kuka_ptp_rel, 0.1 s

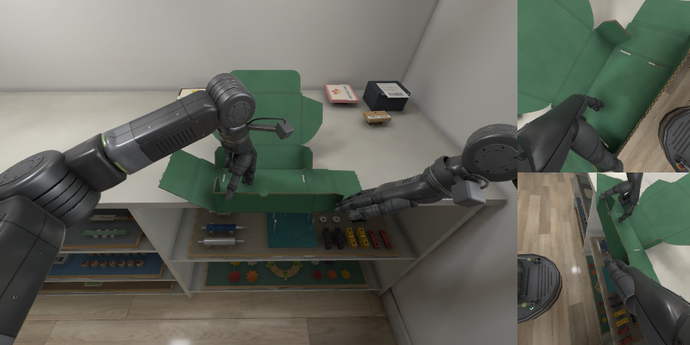R joints 76 71 -61 116 99 -78 -2, 393 -260 860, -32 -6 -95, 61 75 -25, 30, tips 55 104 75, 27 143 97, 5 154 102, -18 145 97, -40 120 89. L joints 91 18 -73 83 72 -99 41, 517 45 864, -43 22 -88, -83 29 47, 96, tips 15 12 123, 24 -106 124, 6 -106 125, -10 -40 66, -21 -39 60. Torso joints 188. Base. Head 0 36. Camera 155 -2 1274, 71 0 -71, 0 -100 0

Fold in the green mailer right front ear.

R: PTP_REL {A1 1.04, A2 -3.05, A3 -0.06, A4 -3.88, A5 0.07, A6 -2.17, A7 -2.59}
R: GRIP(30.4)
R: SET_middle({middle_x -0.5, middle_y -0.9, middle_z 0.9})
L: GRIP(87.7)
L: SET_thumb({thumb_x 0.1, thumb_y 1.0, thumb_z -0.1})
